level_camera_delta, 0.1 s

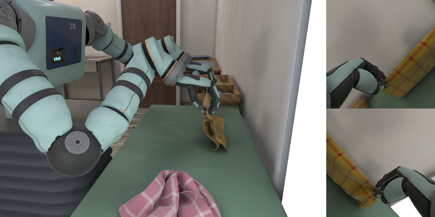R 112 191 608, 29 96 -3, 95 -29 -11, 0, tips 15 34 103, 18 47 104, 4 47 104. L 151 190 838, 28 96 -6, -94 29 20, 0, tips 13 -35 103, 18 -46 105, 4 -48 105. Base. Camera 297, 0 29 96, 100 1 0

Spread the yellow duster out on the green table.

R485515502499500495499t500510496i499493497m500498499 L484515502499500496500t501491497i499508497m499504498 B500500500
